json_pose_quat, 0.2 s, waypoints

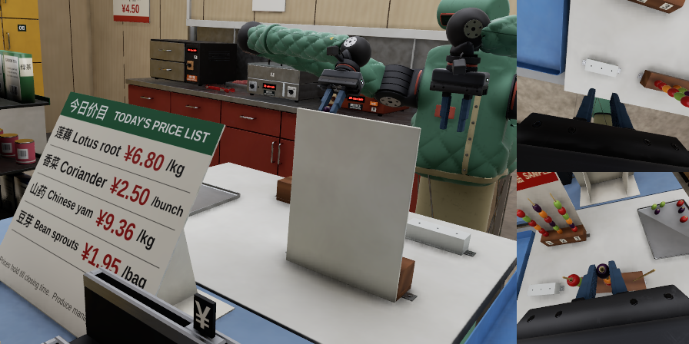R 688 -263 277, 70 -5 -71, -8 -100 0, 22. L 745 58 289, 0 0 -100, -16 -99 0, 28. Base. Camera 1923 207 476, -84 -46 -28, -49 87 5
{"right": {"position": [0.688, -0.263, 0.277], "rotation": [0.014, 0.923, -0.035, 0.382], "gripper": 0.022}, "left": {"position": [0.745, 0.058, 0.289], "rotation": [0.000, 0.997, -0.082, 0.000], "gripper": 0.028}, "base": [0.000, 0.000, 0.000]}

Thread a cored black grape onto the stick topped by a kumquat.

{"right": {"position": [0.687, -0.263, 0.267], "rotation": [0.013, 0.923, -0.035, 0.383], "gripper": 0.020}}
